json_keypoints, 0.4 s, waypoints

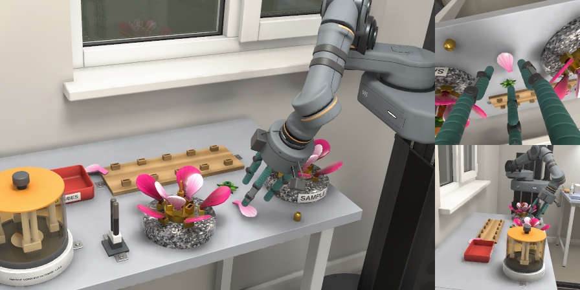R 521 171 64, 18 -41 -90, 73 67 -16, 56. Base. Camera 950 1155 746, -28 -84 -47, -96 28 7
{"arm": {"points": [500.3, 219.7, 172.0, 494.0, 145.8, 70.4, 548.9, 196.4, 58.3]}, "base": [0.0, 0.0, 0.000]}

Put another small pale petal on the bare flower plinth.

{"arm": {"points": [498.1, 230.3, 157.6, 497.6, 145.4, 64.7, 546.8, 199.6, 45.7]}}
